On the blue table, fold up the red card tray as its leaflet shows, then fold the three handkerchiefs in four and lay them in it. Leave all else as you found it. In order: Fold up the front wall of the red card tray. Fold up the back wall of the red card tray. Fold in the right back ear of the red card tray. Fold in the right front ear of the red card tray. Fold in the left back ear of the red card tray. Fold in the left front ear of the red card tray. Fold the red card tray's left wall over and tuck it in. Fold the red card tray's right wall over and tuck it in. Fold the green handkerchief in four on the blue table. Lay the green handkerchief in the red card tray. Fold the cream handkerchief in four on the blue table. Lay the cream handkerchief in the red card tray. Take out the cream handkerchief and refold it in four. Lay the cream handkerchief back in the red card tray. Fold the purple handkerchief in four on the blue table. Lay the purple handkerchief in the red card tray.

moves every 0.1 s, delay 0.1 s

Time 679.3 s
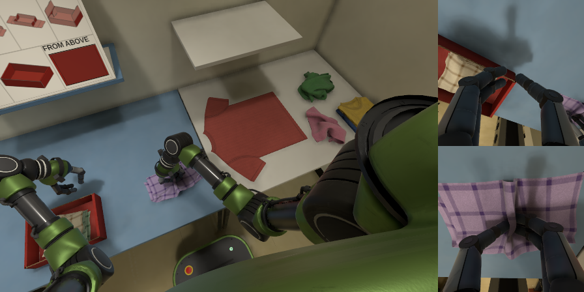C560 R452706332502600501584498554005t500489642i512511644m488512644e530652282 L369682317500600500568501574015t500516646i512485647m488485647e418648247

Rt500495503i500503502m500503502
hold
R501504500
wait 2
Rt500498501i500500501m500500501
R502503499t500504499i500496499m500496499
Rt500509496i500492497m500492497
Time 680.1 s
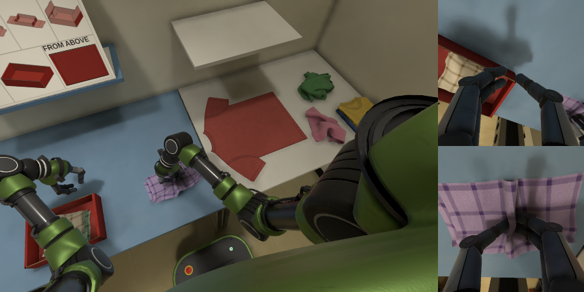C560 R452706332502600501584498554005t500489643i512511645m488511645e530652282 L369682317500600500568501574015t500516646i512485647m488485647e418648247

R501502499t500510496i500491497m500491497
hold
R501501499
R501502499i500493498m500494498
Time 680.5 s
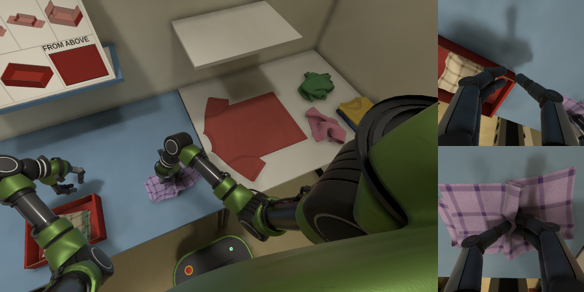C560 R452706332502600501584498554000t500493641i512508644m488508644e530652282 L369682317500600500568501574015t500516646i512485647m488485647e418648247

Rt500507497
R501503500
hold
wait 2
R501499500
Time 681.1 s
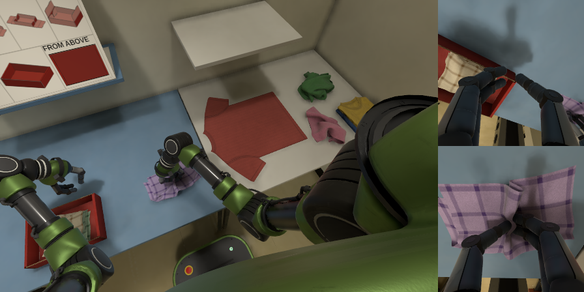C560 R452706332502600501584498554000t500493642i512508644m488508644e530652282 L369682317500600500568501574015t500516646i512485647m488485647e418648247

R501498499
R501495499m500494498
R501490499
R501486499m500494498
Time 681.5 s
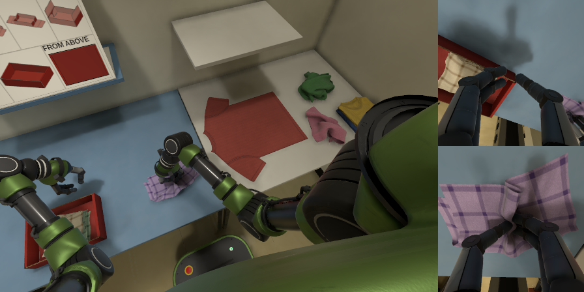C560 R452704331502600501584498554000t500494641i512507644m488507644e530652282 L369682317500600500568501574015t500516646i512485647m488485647e419648247

R501483500i500494498m500493498
R501482500499500501500
R501482500
R500482500t500508497i500494497
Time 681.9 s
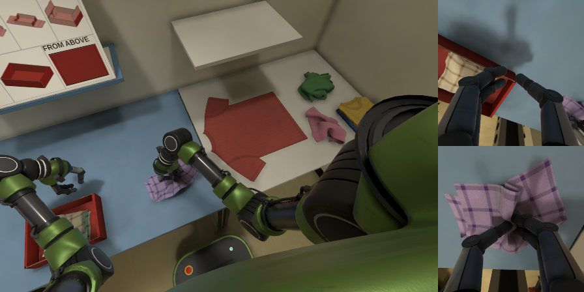C560 R452699332501600500584499554000t500494641i512506644m488506645e530652282 L369682317500600500568501574015t500516646i512485647m488485647e419648247

R500482500
R500482500m500493497
R501482499i500493498
R501482499499501501500
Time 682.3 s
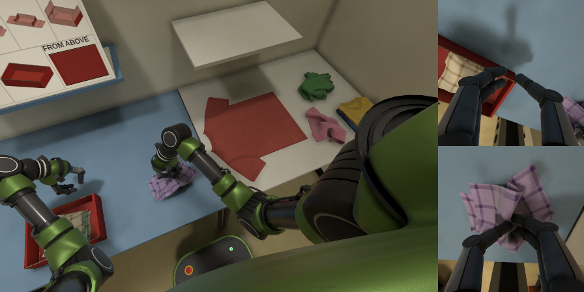C560 R452693332501600500584499554000t500494642i512506644m488507645e529652283 L369682317500600500568501574015t500516646i512485647m488485647e419648247

R501482499
R501482500500502500500t500509497m500492497
R500483500i500493497
R500483499500502500500t500509496
